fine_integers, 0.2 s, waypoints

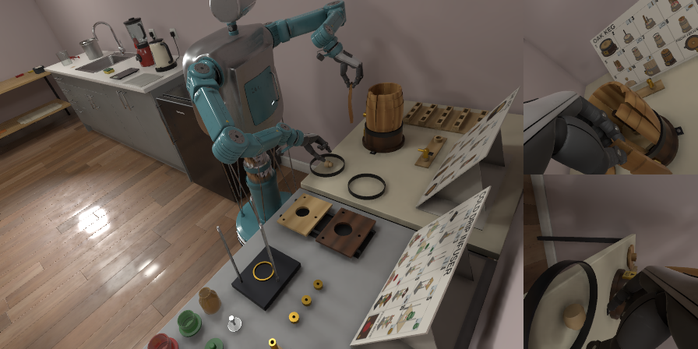R 418 -38 824, 71 2 -71, -2 100 0, 31, tips 15 15 124, 15 78 125, 6 44 74. L 460 168 1041, -2 -1 -100, -96 -28 2, 2, tips 15 -37 124, 24 -54 125, 6 -55 125. Base. Camera 899 -987 1575, -54 60 -60, 82 53 -21
41849,-3813,82439,-228,23554,131,3070,1540,1524,12423,1483,7832,12535,608,4357,7422,45998,16779,104069,25008,-18755,-128,249,1541,-3688,12388,2368,-5399,12463,629,-5474,12473,0,0,0

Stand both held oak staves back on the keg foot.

41853,-3778,82530,-165,23620,117,3046,1540,1457,12433,1506,7909,12514,609,4355,7353,47907,17028,104047,25112,-18626,-131,0,2350,-8530,9171,1586,-2427,10487,393,-2877,10588,-23,57,0
